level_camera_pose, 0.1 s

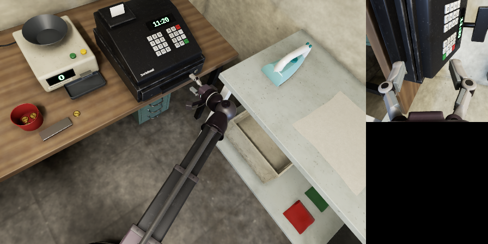R 138 754 542, -56 31 77, -18 -95 25, 54. Camera 1716, 12 89 43, 99 -14 0
R535689385444531577482405525054

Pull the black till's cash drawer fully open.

R535695385444530577483405524054
